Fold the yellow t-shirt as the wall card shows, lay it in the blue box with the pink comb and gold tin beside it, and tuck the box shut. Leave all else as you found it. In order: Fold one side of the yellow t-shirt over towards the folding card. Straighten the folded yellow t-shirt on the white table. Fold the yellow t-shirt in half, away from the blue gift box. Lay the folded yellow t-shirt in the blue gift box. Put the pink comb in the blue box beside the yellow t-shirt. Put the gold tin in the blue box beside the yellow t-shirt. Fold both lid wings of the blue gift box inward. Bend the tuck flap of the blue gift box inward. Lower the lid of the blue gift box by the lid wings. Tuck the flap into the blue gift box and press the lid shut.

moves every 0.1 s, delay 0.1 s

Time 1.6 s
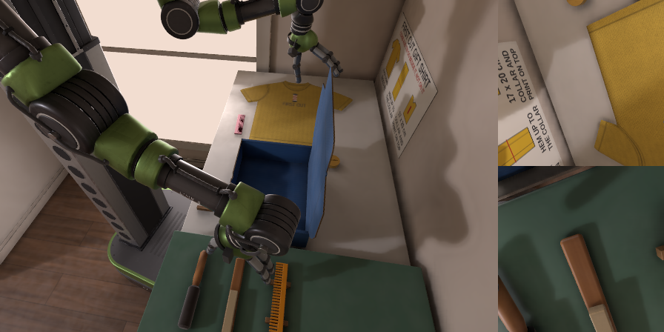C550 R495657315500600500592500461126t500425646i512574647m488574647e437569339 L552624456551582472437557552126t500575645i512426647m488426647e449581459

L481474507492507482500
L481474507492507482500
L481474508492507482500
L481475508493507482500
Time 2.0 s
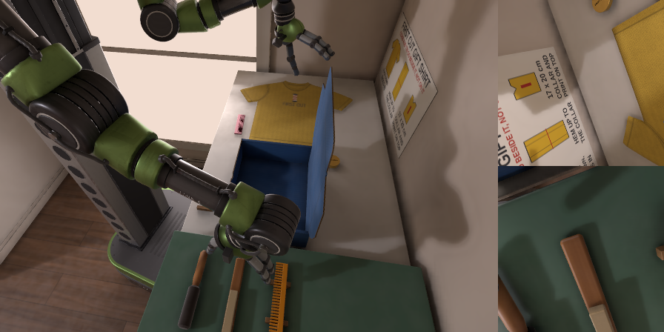C550 R495657315500600500592500461126t500425646i512574647m488574647e437569339 L546615458563567461455573551126t500575645i512426647m488426647e435582459

L481475508493507482500
L481475507493507482500
L483476507493507483500
L488482505495505487500
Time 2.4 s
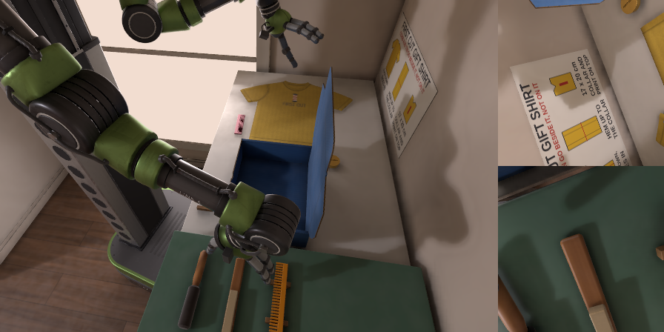C550 R495657315500600500592500461126t500425646i512574647m488574647e437569339 L541607460571551452473583548126t500575645i512426647m488426647e426582456

L493490503
hold
hold
hold
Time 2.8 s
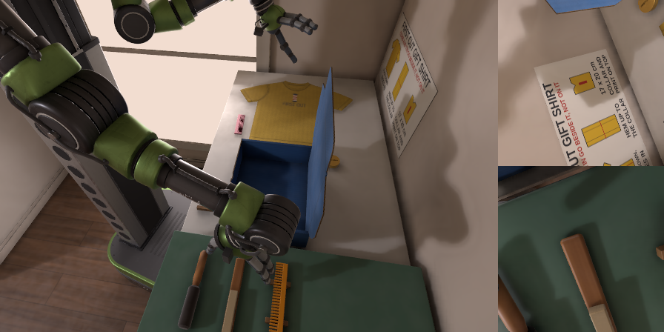C550 R495657315500600500592500461126t500425646i512574647m488574647e437568339 L539603460573543448482587546126t500575645i512426647m488426647e421581454

hold
hold
L498499501
hold
L498499501
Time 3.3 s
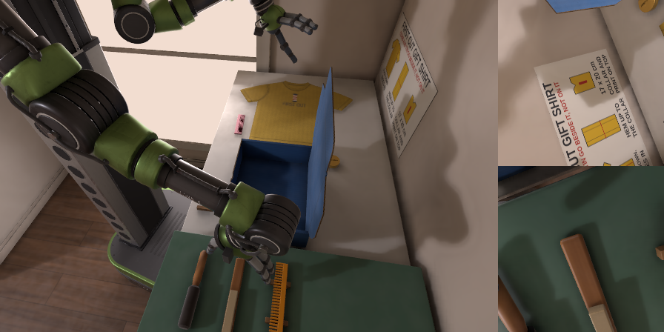C550 R495657315500600500592500461126t500425646i512574647m488574647e437569339 L539603461573543448482587546126t500575645i512426647m488426647e421581454

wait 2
R501495497498493499500t500502501i500498501m500498501 L499501492503506500500t500497501i500502501m500502501
R503491493496486497500t500508503i500494502m500494502 L498504484507511499500t500492503i500507502m500507502
R504488491494480497500t500503501i500498501m500498501 L498505478509515499500t500497501i500502501m500502501
R503487491493479497500t500509503i500493502m500493502 L498506477510516499500t500491503i500507502m500507502
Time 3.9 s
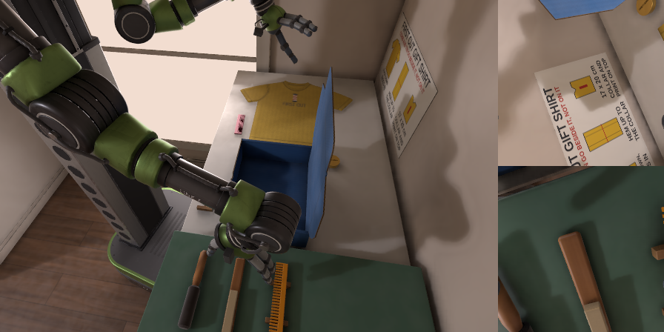C550 R495656314501600498594499467126t500428647i512572648m488572648e436569339 L539604458571545445484585550126t500572647i512428647m488428647e421581454

R503485492494478498500t500498498i500500499m500500499 L497506477509516499500t500501498i500500499m500500499
R502485494495478499500t500500497i500499498m500499498 L497507477510517499500t500499500i500501500m500501500
R502484495495478499500t500498497i500500498m500500498 L496507478510517498500t500491502i500507502m500507502
R501484498496478500500t500502499i500498499m500498499 L496506478510517498500t500499499i500502499m500502499
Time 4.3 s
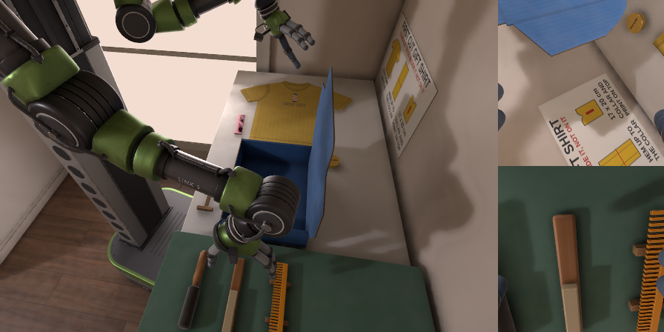C550 R497651311505600492599494492120t500431647i512568648m488568648e433571342 L538606450560551438495579561120t500569647i512432648m488432648e422581456

R499484501498477500500t500502501i500499500m500499500 L495506479509516498500t500501498i500500498m500500498
R498484505500477500500t500511503i500493502m500493502 L495506479509516498500t500503497i500498498m500498498
R497486509502477501500t500502500i500499500m500499500 L495506480509516498500t500499499i500501499m500501499
R496487513504478501500t500508501i500494501m500494501 L494506480509516499500t500497499i500503499m500503499
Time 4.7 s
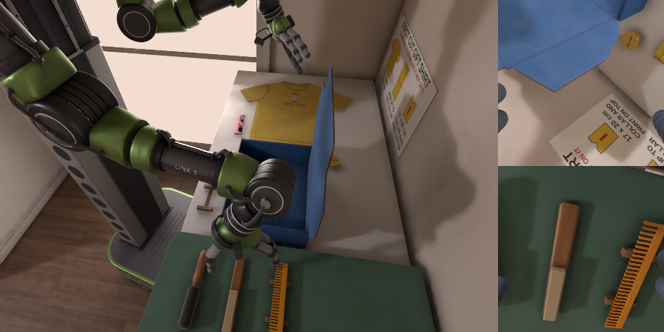C550 R497645311508599492597494522110t500437647i512564648m488564648e428574346 L537609442548558434512571570115t500566646i512434647m488434647e424581458

R495488516506478501500t500498498i500500499m500500499 L494506480510517499500t500496500i500504500m500504500
R495490519508479500500t500501499i500498499m500498499 L493507480510517498500t500496500i500504500m500504500
R496492520508479499500t500501499i500498499m500498499 L493506481510517498500t500496501i500503501m500503501
R497493519508480499500t500503499i500497499m500497499 L493506482509516498500t500488501i500509501m500509501
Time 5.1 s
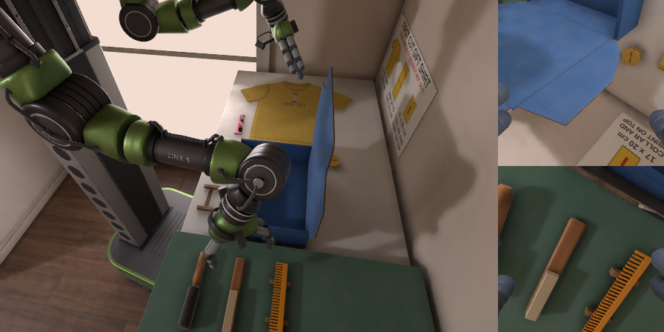C550 R496642316508600500590493543107t500438646i512562647m488562647e425576348 L535611436537564433525563574107t500562646i512438647m488438647e425582459

R498494517508479498500t500502500i500499500m500499500 L493505482509516498500t500499500i500501500m500501500
R499495516507479497500t500507501i500494501m500494501 L493506483509516498500t500493500i500506500m500506500
R500496515507479496500t500503500i500497500m500497500 L493505483510516497500t500501499i500500499m500500499
R501496513506479495500t500505500i500496500m500496500 L492505484510516497500t500497500i500502500m500502500
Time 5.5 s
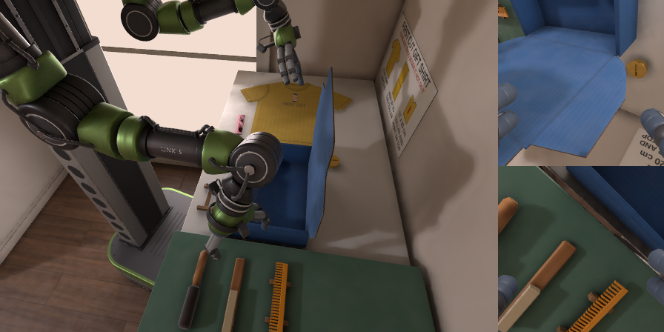C550 R496640323509599512575486565097t500443646i512557647m488557647e420577350 L533614429524572435542553574094t500555646i512444647m488444647e427582460

R501496512505479495500t500514500i500489500m500489500 L492505484510517498500t500487499i500510500m500510500
R501495511504478495500t500503500i500496500m500496500 L492505484509517498500t500498499i500504499m500504499
R501495511503478495500t500505500i500496500m500496500 L492505485509516498500t500499500i500501500m500501500
R501495510502478495500t500497499i500501499m500501499 L492505485509516497500t500499500i500502500m500502500
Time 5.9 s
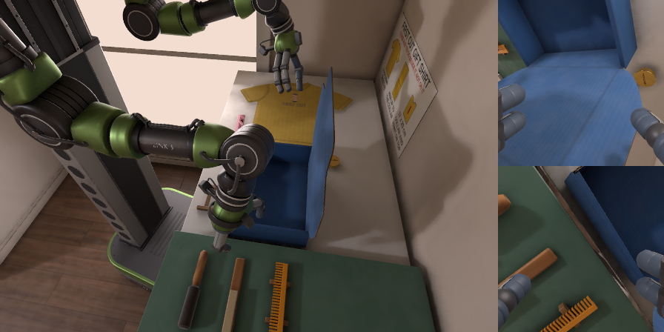C550 R496639327510597520556478580081t500451646i512550647m488550647e416579351 L530616424514579440557543570082t500549646i512450647m488450647e429582460

R500495509502478495500i500500499m500500499 L492504486509516497500t500498500
R499494509502477495500t500500499i500498500m500498500 L492504486509516497500t500499500
R498494508501478496500t500504500i500497500m500497500 L492504486510516497500t500496500i500503500m500503500
R498493508500478496500t500503500i500496500m500496500 L492504486510516497500t500499500
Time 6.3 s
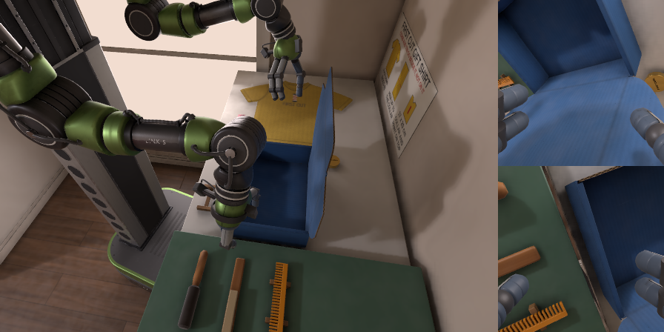C550 R497637331509596525531473591081t500451645i512549647m488549647e412580352 L528618419506585447571534562079t500548646i512452647m488452647e430582460

R496493507499478496500t500507500i500494500m500494500 L492504486510516497500t500495500i500503500m500503500
R495492507499478497500t500502500i500497500m500497500 L493503487509516497500t500499500
R494491506498478497500t500505500i500496500m500496500 L493503488509516497500t500495500i500503500m500503500
R494491506497477497500t500501500i500499500m500499500 L493502488509516497500t500489498i500508499m500508499
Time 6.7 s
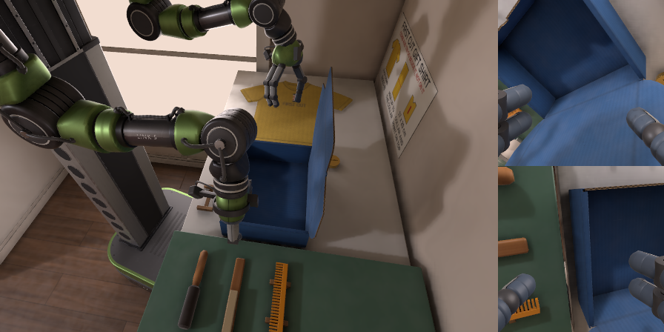C550 R496634333506596527506473596071t500456645i512545647m488545647e408581354 L525620414499590457582525551073t500544646i512455647m488455647e432582460

R494491505497477497500t500504500i500497500m500497500 L493502488510516496500t500498500i500501500m500501500
R494491504496478498500t500501500i500497500m500497500 L493501487510516496500t500492499i500507499m500507499
R494490502496478498500t500505500i500496500m500496500 L493501488510516496500t500504501i500501500m500501500
R495490501495478498500t500502500 L493501488509516497500t500501500i500503500m500503500
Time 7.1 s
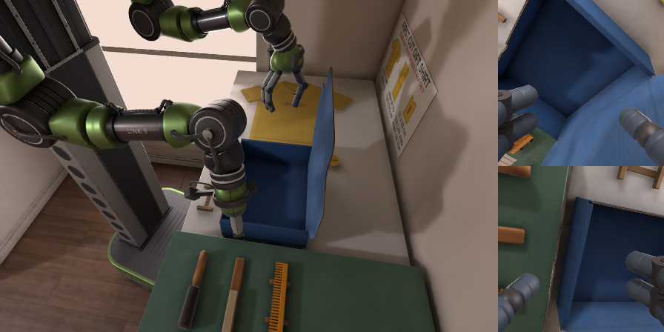C550 R494632334502597524483476596066t500459645i512542646m488542646e405581355 L524621411496594467591517539063t500538645i512459647m488459647e433582460

R494490501494479497500t500505500i500496500m500496500 L493501488509516496500
R495489500494479497500t500511498i500492499m500492499 L493500488510516496500i500500501m500500501
R495488500493479497500t500503500i500498500m500498500 L493500488510516496500t500495500i500503500m500503500
R495488499492478498500t500508499i500493500m500493500 L494499488510516496500t500497500
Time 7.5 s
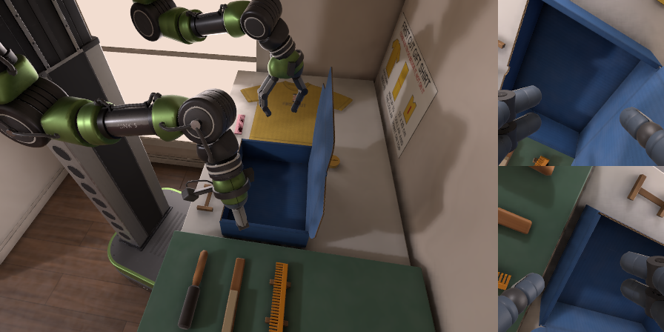C550 R492629334500598518459483589055t500464645i512537646m488537646e401582356 L522621407495598478597510522061t500539645i512461647m488461647e435582459

R495487498491479498500t500497501i500500501m500500501 L494499488509516496500t500494499i500505499m500505499
R495487497491479498500t500499500i500498500m500498500 L494498488509516495500t500487497i500511498m500511498
R496486497491480498500t500497501 L494498488509515495500t500498500i500502500m500502500
R497486497491481498500 L494498489509514495500t500492499i500507499m500507499
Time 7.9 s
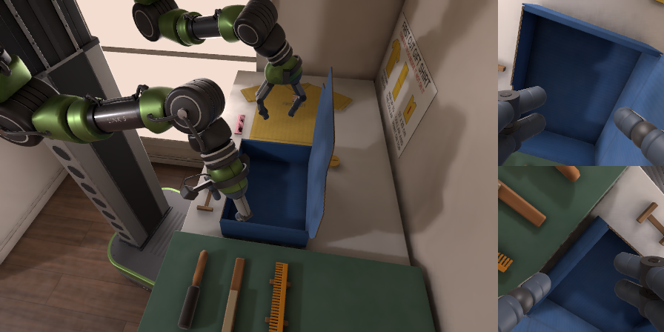C550 R491624333499600507435494576050t500466645i512534647m488534647e395582357 L520621403497600492600503502043t500529644i512469646m488469646e436582458

R498490498493487498500 L496498492507510497500t500505502i500497501m500497501
Li500498501m500498501
L499499499t500506501
hold
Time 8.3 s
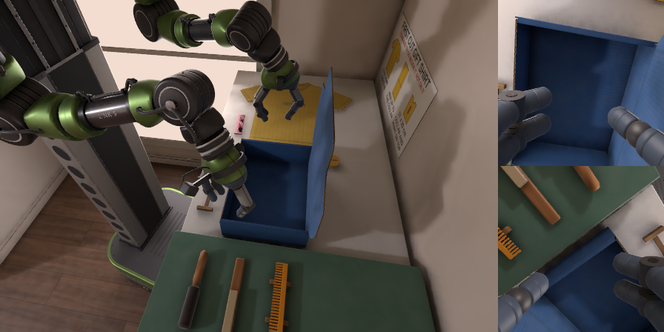C550 R490621332500600500425500566050t500466646i512533646m488533646e393582357 L519621400500600500600500492047t500532646i512468647m488468647e437582457

hold
hold
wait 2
R497499501
hold
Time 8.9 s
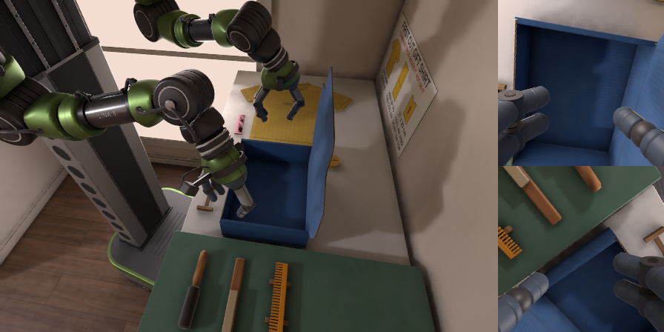C550 R491621332500600500425500566050t500466646i512533646m488533646e393582357 L519621400500600500600500492050t500534645i512467647m488467647e437582457

hold
hold
hold
B499503501
B495512505
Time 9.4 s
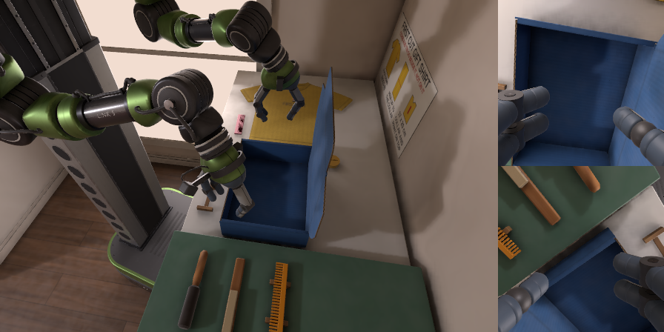C550 R490621332500600500425500566050t500466646i512533646m488533646e393582357 L519621400500600500600500492050t500534645i512467647m488467647e437582458

B490525510
B486538515
B482548519
B478555523
